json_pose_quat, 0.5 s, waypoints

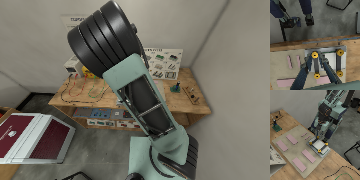R 386 161 73, 1 1 -100, -15 99 0, 24. Base. Camera -4 138 692, 63 3 -78, 4 -100 0
{"arm": {"position": [0.386, 0.161, 0.073], "rotation": [0.004, -0.074, 0.997, 0.003], "gripper": 0.024}, "base": [0.000, 0.000, 0.000]}

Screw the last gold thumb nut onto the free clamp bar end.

{"arm": {"rotation": [0.004, -0.072, 0.997, 0.002], "gripper": 0.019}}
